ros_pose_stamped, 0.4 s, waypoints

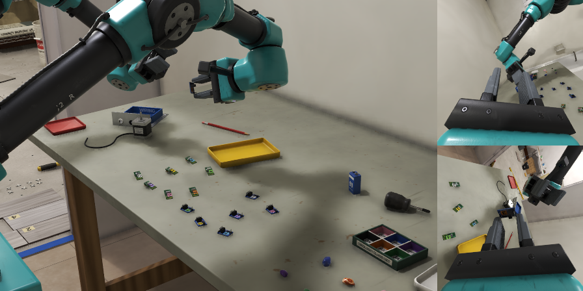R 680 80 209, -36 87 -34, 18 42 89, 25. L 656 201 268, 15 -91 39, -74 -36 -57, 36. Camera -104 -1167 660, 51 77 -38, 82 -57 -4
right_pose: {position: {x: 0.6798, y: 0.0804, z: 0.2088}, orientation: {x: 0.025, y: -0.819, z: -0.537, w: 0.202}}
right_gripper: {position: 0.0253}
left_pose: {position: {x: 0.6563, y: 0.2009, z: 0.2677}, orientation: {x: 0.280, y: -0.477, z: 0.776, w: 0.303}}
left_gripper: {position: 0.0357}

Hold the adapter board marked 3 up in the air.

right_pose: {position: {x: 0.6919, y: 0.0966, z: 0.2353}, orientation: {x: -0.158, y: -0.788, z: -0.551, w: 0.225}}
right_gripper: {position: 0.0218}
left_pose: {position: {x: 0.6615, y: 0.1960, z: 0.2700}, orientation: {x: 0.280, y: -0.477, z: 0.776, w: 0.303}}
